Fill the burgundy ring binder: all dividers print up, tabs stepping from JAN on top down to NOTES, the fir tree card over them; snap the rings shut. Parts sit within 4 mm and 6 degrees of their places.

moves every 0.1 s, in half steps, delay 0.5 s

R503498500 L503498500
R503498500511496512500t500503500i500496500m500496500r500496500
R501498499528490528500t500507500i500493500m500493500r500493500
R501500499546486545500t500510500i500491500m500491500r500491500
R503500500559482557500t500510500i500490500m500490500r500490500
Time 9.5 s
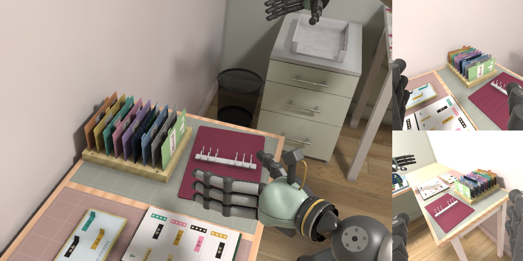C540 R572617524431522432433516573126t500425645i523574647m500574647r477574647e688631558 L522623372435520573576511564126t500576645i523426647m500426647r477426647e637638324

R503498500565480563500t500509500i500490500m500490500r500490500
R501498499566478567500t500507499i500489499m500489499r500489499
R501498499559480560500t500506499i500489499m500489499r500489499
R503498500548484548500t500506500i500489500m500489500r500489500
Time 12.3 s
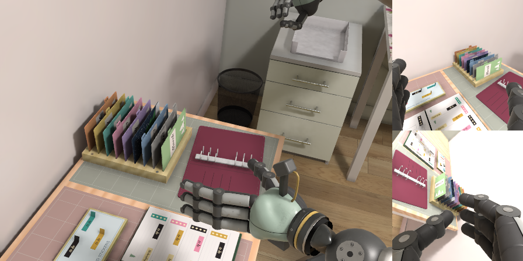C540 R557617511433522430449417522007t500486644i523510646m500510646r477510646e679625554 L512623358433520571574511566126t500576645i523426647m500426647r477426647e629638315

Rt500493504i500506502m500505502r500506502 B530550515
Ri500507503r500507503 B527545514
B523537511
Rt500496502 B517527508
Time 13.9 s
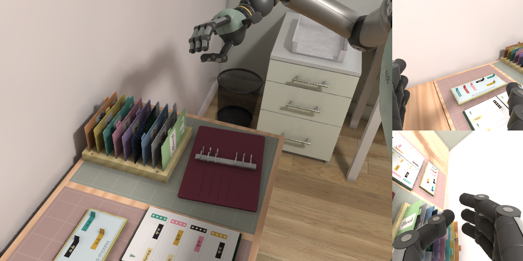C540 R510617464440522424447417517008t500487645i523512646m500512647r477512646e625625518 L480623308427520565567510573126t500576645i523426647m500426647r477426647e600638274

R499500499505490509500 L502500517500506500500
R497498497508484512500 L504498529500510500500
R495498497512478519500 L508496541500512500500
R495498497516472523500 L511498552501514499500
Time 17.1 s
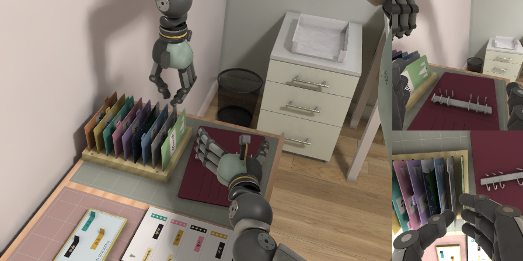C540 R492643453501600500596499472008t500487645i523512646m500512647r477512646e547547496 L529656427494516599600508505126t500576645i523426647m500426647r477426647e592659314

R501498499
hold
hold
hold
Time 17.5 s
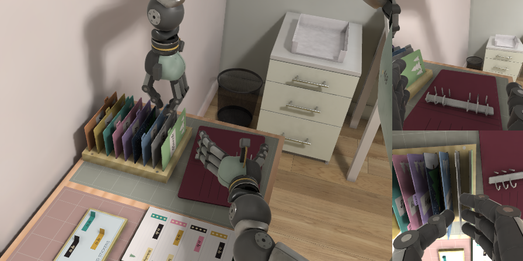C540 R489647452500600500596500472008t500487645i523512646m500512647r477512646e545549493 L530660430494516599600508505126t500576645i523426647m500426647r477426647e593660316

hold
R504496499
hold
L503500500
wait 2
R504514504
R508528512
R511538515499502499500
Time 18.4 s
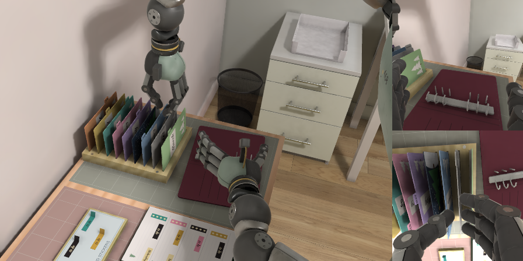C540 R489647452500600500596500472008t500487645i523512646m500512647r477512646e545549493 L530660430494516599600508505126t500576645i523426647m500426647r477426647e593660316

R511542515
R507538510500502500500
R504530504 L501498499
R504522499
R506514497
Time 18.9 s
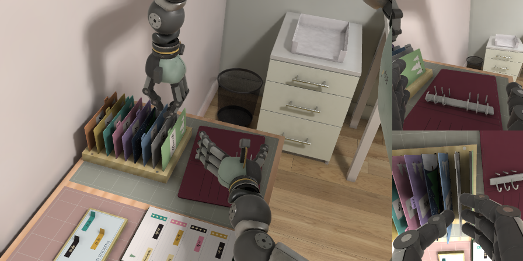C540 R490651454500600500596500471008t500487645i523512646m500512647r477512646e545552495 L530660430494516599600508505126t500576645i523426647m500426647r477426647e593660316

R503506497
hold
hold
hold
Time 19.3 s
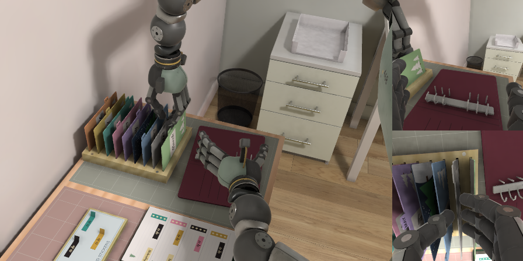C540 R491660456501600500595499470008t500487645i523512646m500512647r477512646e544556496 L530660430494516599600508505126t500576645i523426647m500426647r477426647e593660316

Rt500504500i500497500m500497500r500497500
Rt500505500i500495500m500495500r500495500
Rt500505500m500495500
Rt500505500i500495500m500495500r500495500
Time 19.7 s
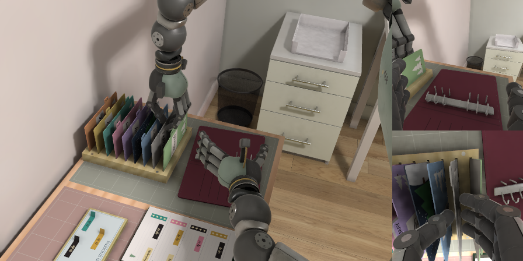C540 R491661455501600500595499470007t500487645i523511647m500512647r477511647e544557496 L530660430494516599600508505126t500576645i523426647m500426647r477426647e593660316

R503488500t500502499i500499500m500499500r500499500
R503474500t500508496i500496498m500497498r500497498
R501448499t500514492i500494496m500494496r500494496
R501418499t500515492i500492496m500493496r500492496e512452495
R503402497m500493497
R503400497
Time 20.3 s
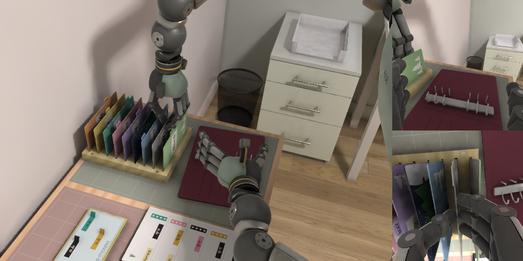C540 R491661456501600500595499470000t500491646i523507647m500508647r477507647e544557496 L530660430494516599600508505126t500576645i523426647m500426647r477426647e593660316

R501426499e512454489
R503466500
R503492500
hold
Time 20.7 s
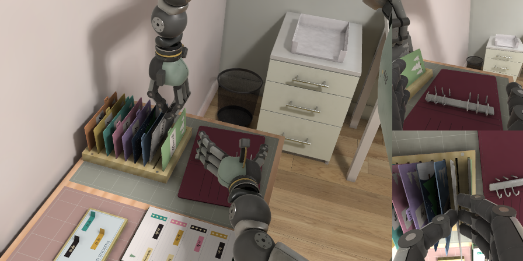C540 R491647456500600500595499470000t500493644i523507646m500507646r477507646e547547496 L530660430494516599600508505126t500576645i523426647m500426647r477426647e593660316

hold
R509488498495506497500
R517478498488514492500e512490511
R524472500482520489500e520484517
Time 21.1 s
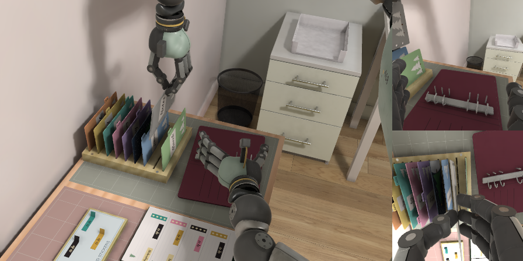C540 R491635455501600500595499470000t500493644i523507646m500507646r477507646e549541495 L530660430494516599600508505126t500576645i523426647m500426647r477426647e593660316

R531472502478522488500e525496528
R535480506477524486500
R538488509477526486500
R539498511478524485500
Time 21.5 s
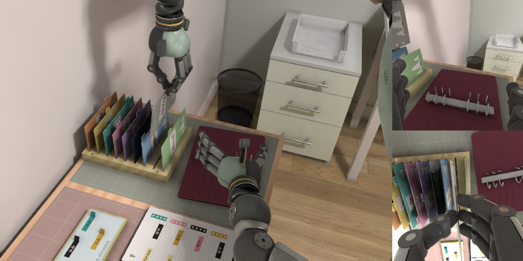C540 R493633455503600495594495465000t500493644i523507646m500507646r477507646e551540497 L530660430494516599600508505126t500576645i523426647m500426647r477426647e593659316

R542504511477524486500
R542512511477524486500
R542518514477524486500
R544524517477524486500
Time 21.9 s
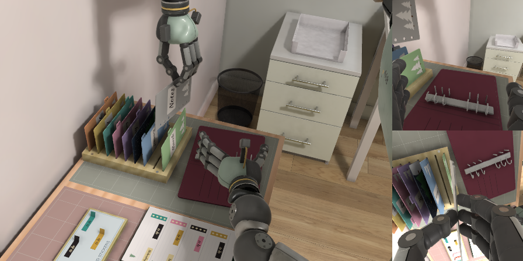C540 R500628456511597477585479451000t500493644i523507646m500507646r477507646e558541505 L530660430494516599600508505126t500576645i523426647m500426647r477426647e593659316

R546528518477524486500
R546532518477524486500
R543536518478524488500
R543540518478524485500
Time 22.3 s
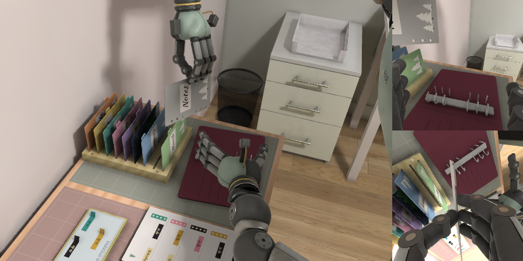C540 R507630458514591461573463443000t500493644i523507646m500507646r477507646e567550517 L530660430494516599600508505126t500576645i523426647m500426647r477426647e593659316

R543542518477524486500
R540542518478524488500
R540544518477524486500
R537544515477524486500
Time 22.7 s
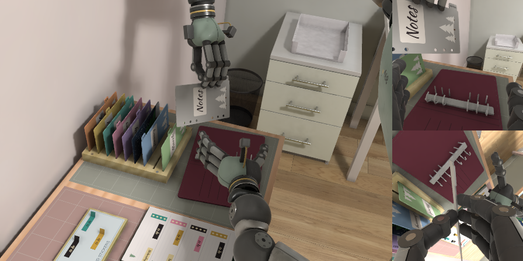C540 R517637462514581443558446439000t500493644i523507646m500507646r477507646e580561526 L530660430494516599600508505126t500576645i523426647m500426647r477426647e593659316

R535542515477526486500
R533542513478526488500
R530542513478524488500
R526536508477524486500
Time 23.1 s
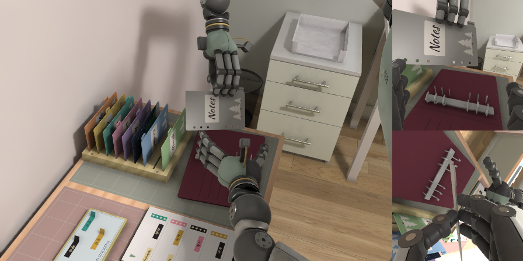C540 R526646466510568427539430440000t500493644i523507646m500507646r477507646e592571532 L530660430494516599600508505126t500576645i523426647m500426647r477426647e593659316

R524532506477524486500
R517528504478524488500
R515526502479524486500
R511518501482522489500
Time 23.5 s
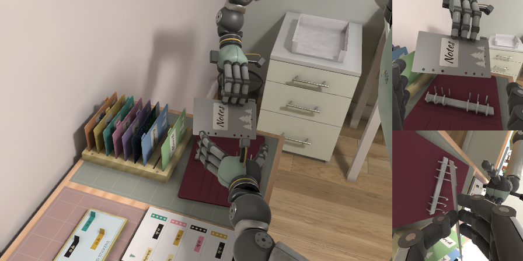C540 R533656469501553415521417448000t500493644i523507646m500507646r477507646e603578534 L530660430494516599600508505126t500576645i523426647m500426647r477426647e593659316

R507512499485518492500
R504504499492510497500
hold
R502498496500500500500
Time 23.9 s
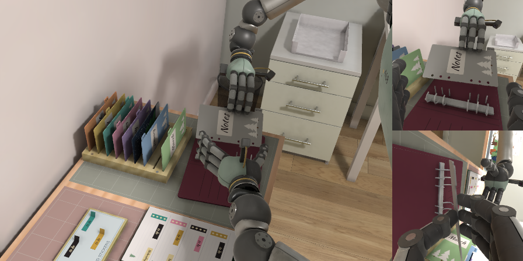C540 R537663470490538408503408461000t500493644i523507646m500507646r477507646e609583534 L530660430494516599600508505126t500576645i523426647m500426647r477426647e593659316

hold
hold
hold
R500498497
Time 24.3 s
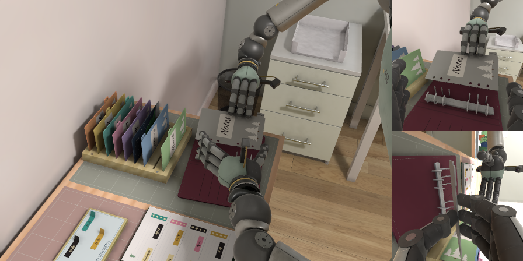C540 R538665471482530406494405470000t500493644i523507646m500507646r477507646e612584534 L530660430494516599600508505126t500576645i523426647m500426647r477426647e593659316

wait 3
R503506495501500499500
R505512493
R503516492504500499500
R503518492
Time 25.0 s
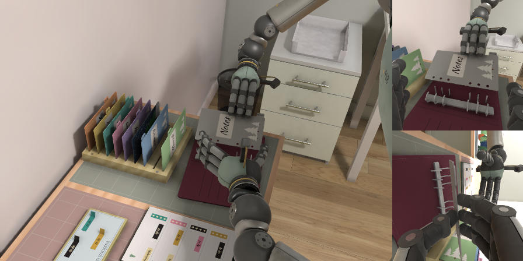C540 R538665470483530406494405470000t500493644i523507646m500507646r477507646e611584534 L530660430494516599600508505126t500576645i523426647m500426647r477426647e593659316

R503518495
R503516497
R503516497501500499500
R503518497t500513494i500491496
R500516497
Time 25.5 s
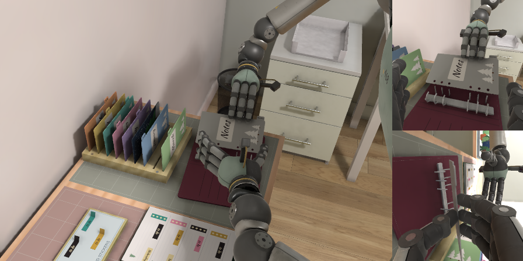C540 R538668469483532407494405468000t500493644i523507646m500507646r477507646e610585534 L530660430494516599600508505126t500576645i523426647m500426647r477426647e593659316

R501514499
R501508499
hold
hold
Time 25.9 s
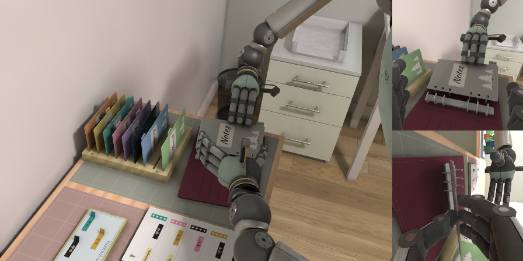C540 R538672469483533407493406468000t500493644i523507646m500507646r477507646e608587533 L530660430494516599600508505126t500576645i523426647m500426647r477426647e593659316

Rt500510495i500494497m500495498r500494497
Rt500503498i500498499m500498499r500498499
Rt500499500i500501500m500501500r500501500
hold
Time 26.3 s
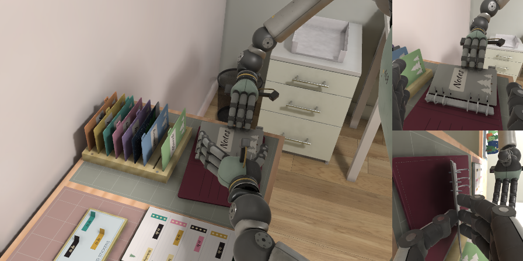C540 R538675469483533407493406468000t500493644i523507646m500507646r477507646e607588533 L530660430494516599600508505126t500576645i523426647m500426647r477426647e593659316

Ri500501500m500501500r500501500
Rt500499500i500501500m500501500r500501500
Rt500497500i500503500m500503500r500503500
Ri500502500
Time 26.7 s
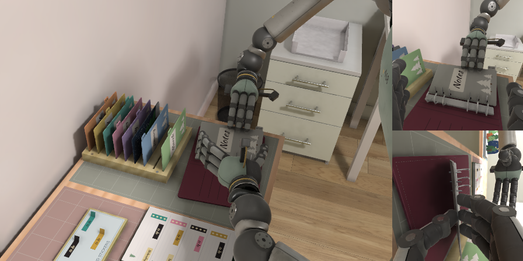C540 R538675469483533407493406468000t500491644i523508646m500508646r477508646e607588533 L530660430494516599600508505126t500576645i523426647m500426647r477426647e593659316

Rm500501500r500501500
hold
hold
R502502496507500499500
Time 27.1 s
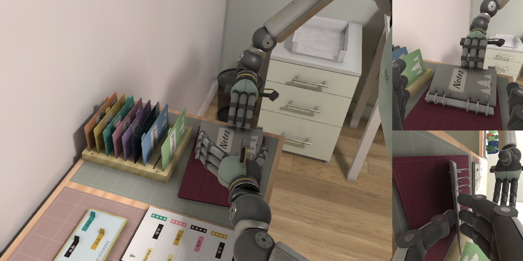C540 R538675469483533407493406468002t500490644i523509646m500509646r477509646e607588533 L530660430494516599600508505126t500576645i523426647m500426647r477426647e593659316

R502506496517500498500
R501512499527500497500
R501516499533500495500
R503514500537500493500
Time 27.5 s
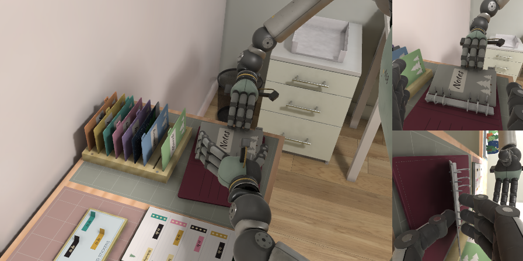C540 R538675469483534407493406467005t500488644i523511646m500511646r477511646e607588533 L530660430494516599600508505126t500576645i523426647m500426647r477426647e593659316

R501508504537500493500e497476503
R502500511537498493500e499476501
R501488516536496495500
R494466514530490500500
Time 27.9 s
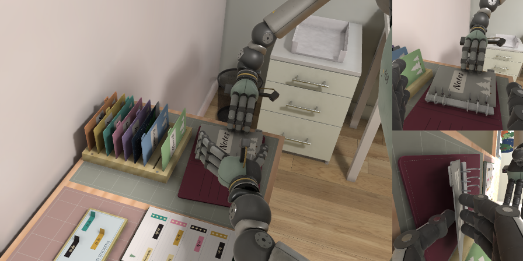C540 R538678469484550415490413451005t500488644i523511646m500511646r477510646e608586534 L530660430494516599600508505126t500576645i523426647m500426647r477426647e593659316

R480446507522480504500t500499500m500501500r500501500
R467434503519472507500i500501500
R455434498517470507500
R446438494515468508500t500499500r500501500
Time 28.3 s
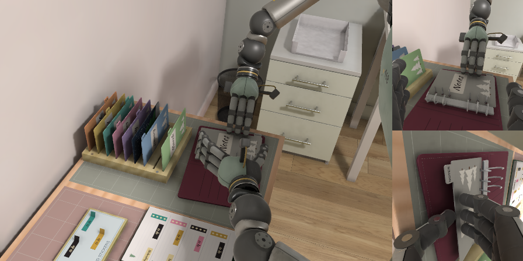C540 R539679472488572431488430429005t500488644i523511646m500511646r477510646e609581534 L530660430494516599600508505126t500576645i523426647m500426647r477426647e593659316

R441442491515468508500i500501500m500501500
R435448488515468508500e412466477
R428454486516466509500e404460468
R424460485516466509500e403462461
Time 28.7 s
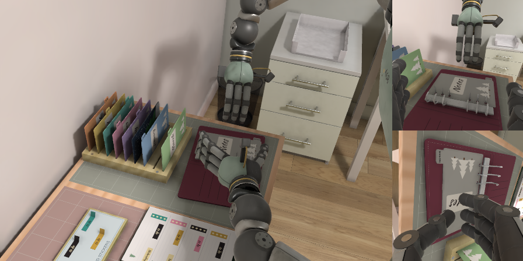C540 R532667474496581442505442419006t500487644i523511646m500511646r477511646e602577534 L530660430494516599600508505126t500576645i523426647m500426647r477426647e593659316

R423466483514468509500e406466453
R423474483514468509500e408464443
R420476483516468509500e410464436
R417480480518468511500
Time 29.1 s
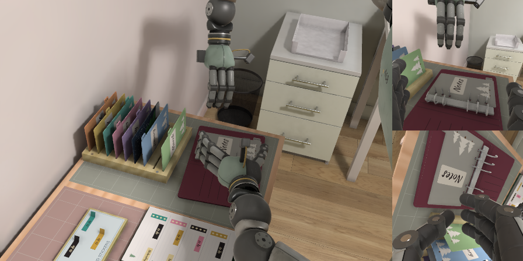C540 R518656472504587452529453417008t500487644i523512646m500512646r477512646e584570529 L530660430494516599600508505126t500576645i523426647m500426647r477426647e593659316

R419486479516468509500
R422492482516468509500
R423496483515468511500
R430500485515468511500
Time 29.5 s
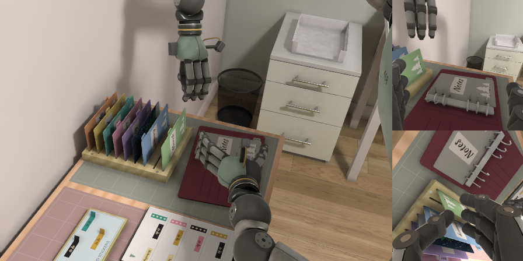C540 R500650470508593463552464422008t500487645i523512646m500512646r477512646e564562517 L530660430494516599600508505126t500576645i523426647m500426647r477426647e593660316

R437502487515470511500
R438506488518468511500
R447510492516468509500
R454514493515468511500
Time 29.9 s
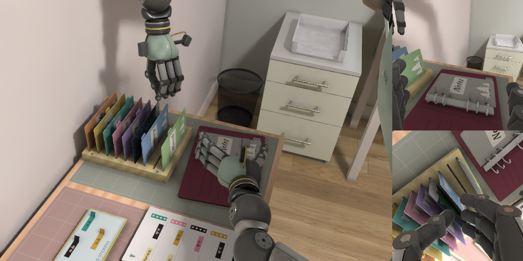C540 R482648466509597476572477435008t500487645i523512646m500512646r477512646e546557499 L530660430494516599600508505126t500576645i523426647m500426647r477426647e593660316

R460516498515470511500
R473514500512476508500
R483510499508482506500
R494504500504492504500
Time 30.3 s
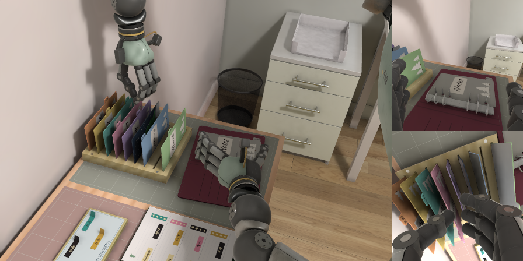C540 R466650464506599491589491455008t500487645i523512646m500512646r477512646e536557481 L530660430494516599600508505126t500576645i523426647m500426647r477426647e594660316

R500500500503498503500
hold
hold
hold
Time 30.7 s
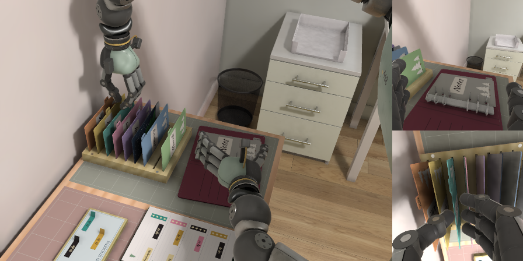C540 R460654464502600500595498470008t500487645i523512646m500512646r477512646e532559472 L530660430494516599600508505126t500576645i523426647m500426647r477426647e594660316

hold
R504498502
R505498503
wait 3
R501510499
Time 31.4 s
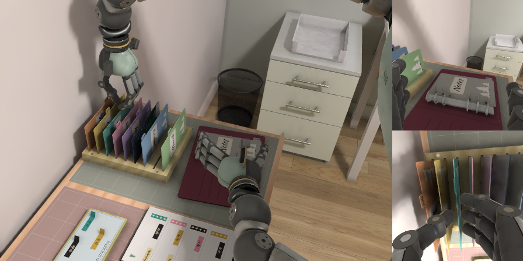C540 R460654465501600500595499470008t500487645i523512646m500512646r477512646e532559472 L530660430494516599600508505126t500576645i523426647m500426647r477426647e593660316

R501524499
R503528500
R506526500
R506518500e497522500
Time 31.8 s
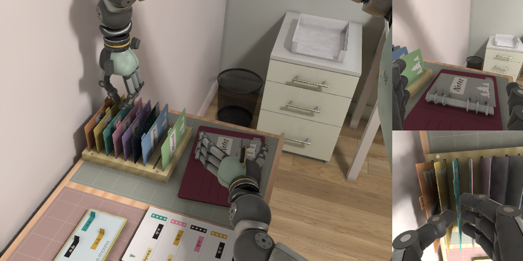C540 R461654465501600500595499470008t500487645i523512646m500512646r477512646e533559473 L530660430494516599600508505126t500576645i523426647m500426647r477426647e593660316

R504510499e496524498
R504504499
hold
hold
